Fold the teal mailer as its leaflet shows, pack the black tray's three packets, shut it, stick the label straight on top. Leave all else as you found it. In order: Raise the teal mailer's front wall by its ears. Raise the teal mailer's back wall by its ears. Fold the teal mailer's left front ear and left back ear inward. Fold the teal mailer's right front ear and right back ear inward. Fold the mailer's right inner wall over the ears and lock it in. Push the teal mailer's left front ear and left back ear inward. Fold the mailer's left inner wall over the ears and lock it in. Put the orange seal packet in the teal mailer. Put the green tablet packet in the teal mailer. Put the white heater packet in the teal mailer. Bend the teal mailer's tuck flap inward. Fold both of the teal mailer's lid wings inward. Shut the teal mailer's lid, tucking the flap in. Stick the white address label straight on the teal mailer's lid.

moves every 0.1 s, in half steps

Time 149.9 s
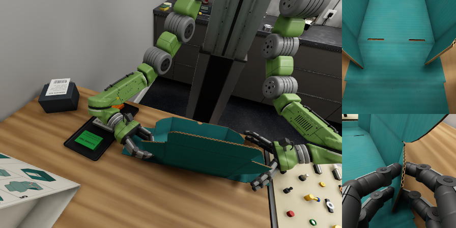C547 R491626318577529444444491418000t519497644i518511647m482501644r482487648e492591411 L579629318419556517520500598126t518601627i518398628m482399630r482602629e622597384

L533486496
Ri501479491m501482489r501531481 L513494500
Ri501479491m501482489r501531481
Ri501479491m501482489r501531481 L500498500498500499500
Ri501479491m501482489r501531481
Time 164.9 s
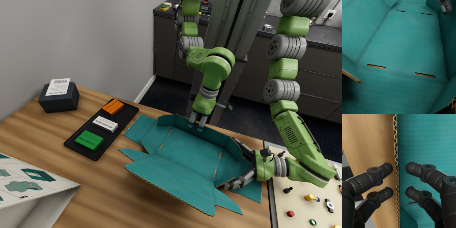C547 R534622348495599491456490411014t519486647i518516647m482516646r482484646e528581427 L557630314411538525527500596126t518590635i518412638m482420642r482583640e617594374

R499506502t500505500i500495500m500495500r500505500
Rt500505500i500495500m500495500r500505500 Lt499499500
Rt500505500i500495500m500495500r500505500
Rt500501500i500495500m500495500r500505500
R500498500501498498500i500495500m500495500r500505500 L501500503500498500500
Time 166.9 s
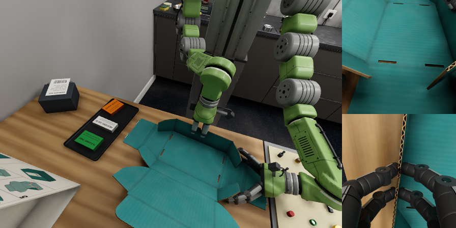C547 R535623341501600500469500405000t519496645i518508646m482504645r482491646e528578417 L560630303417545532536500593126t518590635i518413638m482420642r482583640e616582357

L499496502t500496503
Rt500520488i500466478m500473482r500534477 L513496500
L526496496500498500500t500495502
R499498502500496500500 L535498488
R499500502500494500500r500535476 L535498482500498500500
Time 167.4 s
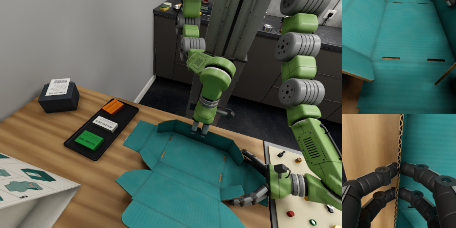C547 R535623342501600500470500405000t519495646i518508646m482505645r482492646e528578417 L564630301416545532535500594126t518586638i518412638m482420642r482583640e618580355

R499500502500494500500 L526500479498498499500t500500499
R499500502500492500500 L514500483t500503499
L499500491500498500500t500503499
R499498504499496502500r500534477 L490498497501498503500t500502499
Lt500501499
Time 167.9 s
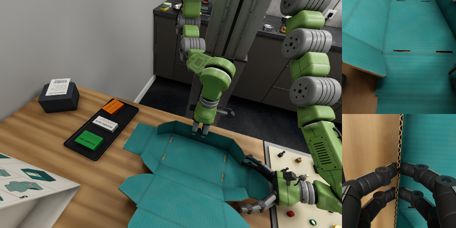C547 R535623341501600499474500403000t519495646i518508646m482505645r482492646e528578417 L567630296415543531534500594126t518589636i518413638m482420642r482583640e619573349

R499498504 L496496505
hold
hold
Lt500499501
hold
R497500503 L496498505
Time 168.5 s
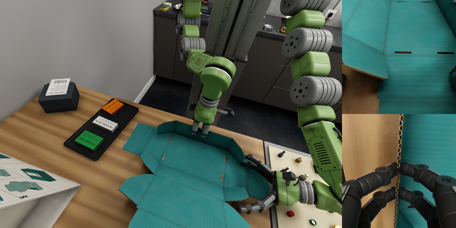C547 R535623341500600499475499403000t519495646i518508646m482505645r482492646e528578417 L567630296415543531534500594126t518589636i518413638m482420642r482583640e619573349

L496496507
hold
Rr500535476
hold
hold
R501498503503496499500 L512498514500496500500
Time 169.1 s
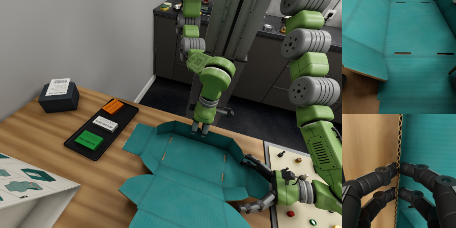C547 R535623342500600499475499403000t519495646i518508646m482505645r482492646e528578417 L566630297415543531534500594126t518589636i518413638m482420642r482583640e619574350

R504498501505494497500 L522498524
R503502499509496499500 L516498528
R499506497511498497500 L506496523500504500500
R497510495514498496500 L495498522500506500500
R495510494514500496500 L488496519500508500500i500499499m500498499r500502499
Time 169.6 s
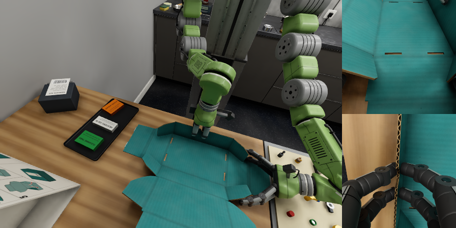C547 R535623341503600506477506403000t519495646i518507646m482505645r482492646e528575412 L569630301415544530534500594126t518589636i518412637m482420642r482583640e620581357

R496512499509500497500m500473483r500534476 L483494520500508500500t500498501
L482492517500506500500
L479494514500506500500i500500501
L474500509500506500500
R499512504 L470502503i500502502
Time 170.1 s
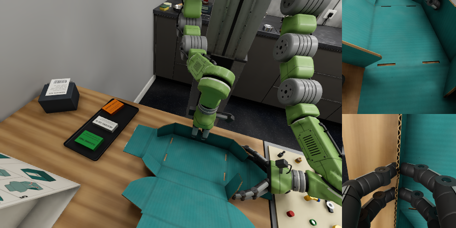C547 R535623340505599511477511403000t519495646i518507646m482505645r482492646e527574409 L565629305417544535539500592126t518587637i518409636m482419642r482584640e618582358

L468504501500504500500i500503502
L469502505i500504502
L476498511t500499501i500504502
L485496521500502500500
L494494525500504500500t501498502i500504502
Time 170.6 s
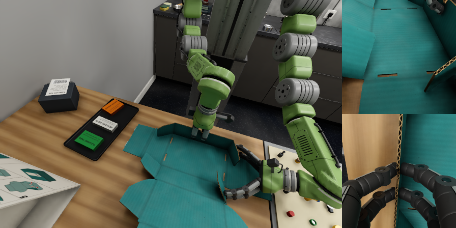C547 R535623340505599511477511403000t519495646i518507646m482504645r482492646e527573409 L560629307418543536541500591126t518589636i518410636m482416640r482584640e615583359

L499498529499502496500t501497502i500504502
L503500530498500493500t501497502m500506503
L501500523t501497502i500503502m500509504
Rt499521488m501474484 L498500512t500499501m500511506
Lt500501499m500512506
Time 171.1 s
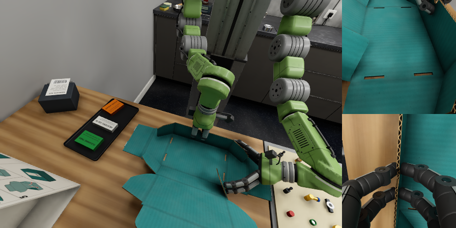C547 R535623340505599511477511403000t519495646i518507646m482504645r482492646e527573409 L561629311419546535540500592126t519585639i518413638m482412638r482584640e616587365

Li500501501m500513507
Lm500514507
L501500504m500515507
L525496493505500497500i500499500m500516507
L546488479513496498500m500516507
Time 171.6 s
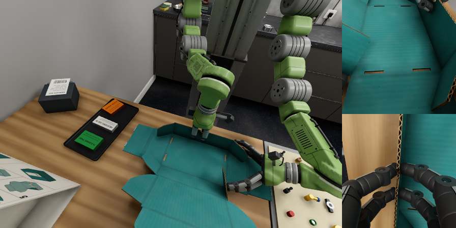C547 R535623340505599511477511403000t518495646i518507646m482505645r482492646e527573409 L564628310419546535539498592126t519587638i518413638m482425644r482584640e617587365

L536478471528488498500i500499499m500502501
L510474469542480499500t500501500i500499499m500490496r500503498
L492474470549474496500m500485493r500504498
L488472471552472495500t500502499i500498499m500487493r500504498
L485474474551472497500
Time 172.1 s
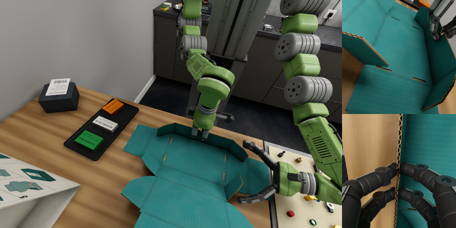C547 R535623340505599511477511403000t518495646i518507646m482504645r482492646e527573409 L566622303413535535522464591126t519588637i518412637m482415640r482588638e620577354

L480474477549472496500
L471478478549472496500r500501499e494494492
L464480480549472496500m500499499
L456482486545476497500
L454484494538478499500
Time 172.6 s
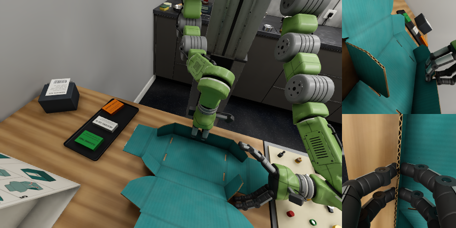C547 R535623340505599511477511403000t518495646i518507646m482504645r482492646e527574409 L557615296406523525499424565126t519589637i518411637m482411637r482589637e618574353

L469492499523486501500
hold
L497500501500500500500
hold
L497498501m500498499
L489498503
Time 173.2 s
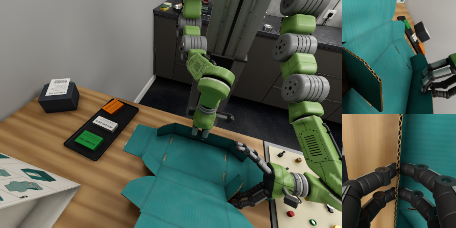C547 R535623340505599511477511403000t518495646i518507646m482504645r482492646e527574409 L553615296405522523496420560126t519589637i518411637m482411637r482589637e616576355

L476498503
L471498506
Rm500475485r500535476 L472500510
L479500508
L485500508
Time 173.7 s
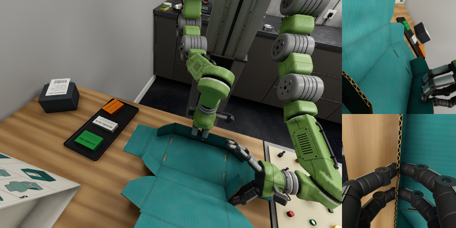C547 R535623340505599511477511403000t518495646i518507646m482505645r482492646e527574409 L548615297405522523496420560126t519589637i518411637m482410637r482589637e613577356

L497500516492506504500
L508502528482512509500
L517506533473520513500m500501501
L525508535464526516500i500502501
L529514534459530517500m500502502
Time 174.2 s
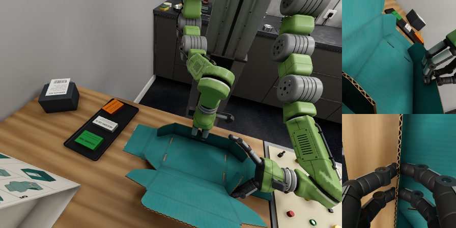C547 R535623340505599511477511403000t518495646i518507646m482505645r482492646e527574409 L551616304407519533514437576126t519589637i518409636m482409636r482589637e614578357

L532520531458532514500i500503501m500503501
L532522527454534507500m500503501
L530524524451534502500m500501500
L524526522451530495500i500503502
L519526520452522491500i500504503
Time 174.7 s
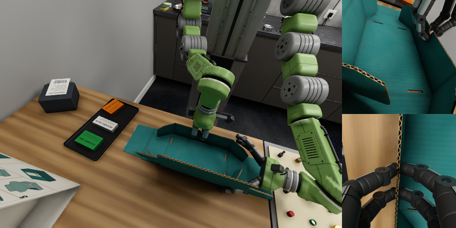C547 R535623340505599511477512403000t518495646i518507646m482505645r482492646e527574409 L559623310418534547540474588126t519589637i518408635m482411637r482589637e615576353

L511524518456512493500
L505522516462504494500i500506504
L502514513478500497500i500507504
Li500508505
Li500508505
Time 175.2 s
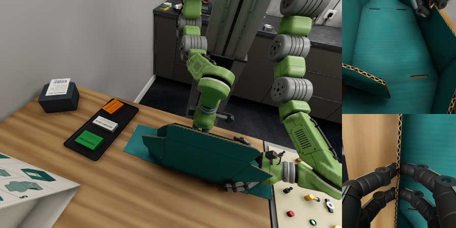C547 R535623340505599511477511403000t518495646i518507646m482505645r482492646e527574409 L561627313421546540542494591126t519589637i518409635m482411637r482589637e615585363

Li500508505
hold
Li500508505
L497500503501500498500
L498504506491496495500
